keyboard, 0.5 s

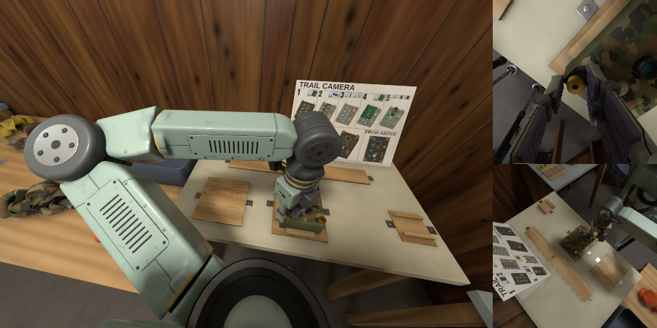R 109 408 216, 0 100 0, 83 0 56, 26. Base. Camera 491, 0 71 70, 100 0 0

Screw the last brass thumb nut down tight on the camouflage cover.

> e12 x12
